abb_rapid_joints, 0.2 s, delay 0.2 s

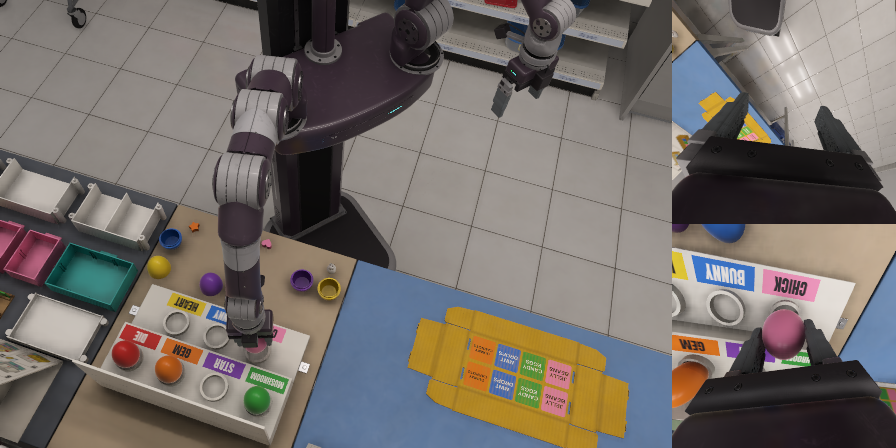R joints 38 66 3 93 0 19 -8, 395 -449 91, -1 1 -100, 49 87 0, 55. L joints 15 -4 8 123 0 53 -15, 326 256 424, 0 0 -100, 0 100 0, 94. Torso joints 847. Base. Camera 850 -556 1405, -41 28 -87, 52 85 3
T_ROB_R: MoveAbsJ [37.9,65.6,3.1,92.6,-0.2,19.4,-8.1], vmax, fine, tool0;
T_ROB_R: g_MoveTo 54.6;
T_ROB_L: MoveAbsJ [14.5,-3.9,8.3,122.9,0.1,52.7,-14.6], vmax, fine, tool0;
T_ROB_L: g_MoveTo 94.0;
Set_torso [846.8];
Set_base [0.0,0.0,0.0];

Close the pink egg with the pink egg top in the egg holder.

T_ROB_R: MoveAbsJ [37.7,66.4,2.8,91.2,0.1,19.8,-8.2], vmax, fine, tool0;
T_ROB_R: g_MoveTo 43.5;
